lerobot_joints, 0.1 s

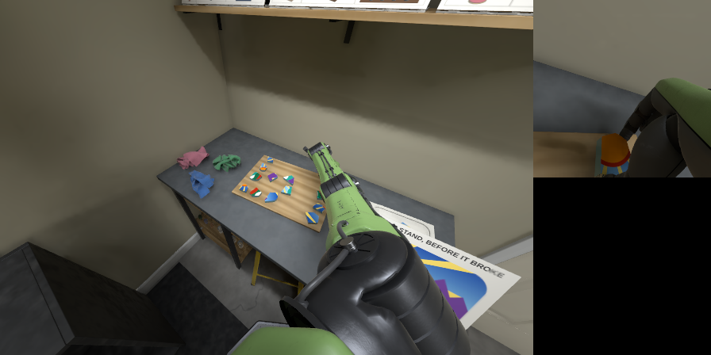R joints 35 47 33 -68 73, 428 -724 54, -4 0 -100, -21 -98 1, 25, tips 15 18 124, 15 74 125, 6 44 66, -10 41 58. Torso joints 771. Base. Head -40 45. Camera 125 -72 710, 54 -44 -72, -64 -77 0
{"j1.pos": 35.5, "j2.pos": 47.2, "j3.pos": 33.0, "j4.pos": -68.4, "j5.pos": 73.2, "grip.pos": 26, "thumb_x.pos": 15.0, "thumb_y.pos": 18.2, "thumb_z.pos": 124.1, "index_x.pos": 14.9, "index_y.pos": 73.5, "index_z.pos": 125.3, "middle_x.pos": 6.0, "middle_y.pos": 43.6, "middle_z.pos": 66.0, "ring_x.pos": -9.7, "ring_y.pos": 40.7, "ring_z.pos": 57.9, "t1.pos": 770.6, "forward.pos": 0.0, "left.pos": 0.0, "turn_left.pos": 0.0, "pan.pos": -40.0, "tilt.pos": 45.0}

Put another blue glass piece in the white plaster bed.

{"j1.pos": 35.5, "j2.pos": 47.1, "j3.pos": 33.0, "j4.pos": -68.6, "j5.pos": 73.2, "grip.pos": 11, "thumb_x.pos": 15.4, "thumb_y.pos": 30.0, "thumb_z.pos": 122.2, "index_x.pos": 16.2, "index_y.pos": 62.4, "index_z.pos": 123.5, "middle_x.pos": 6.0, "middle_y.pos": 43.6, "middle_z.pos": 64.3, "ring_x.pos": -9.7, "ring_y.pos": 41.5, "ring_z.pos": 56.8, "t1.pos": 770.4, "forward.pos": 0.0, "left.pos": 0.0, "turn_left.pos": 0.0, "pan.pos": -39.8, "tilt.pos": 45.0}
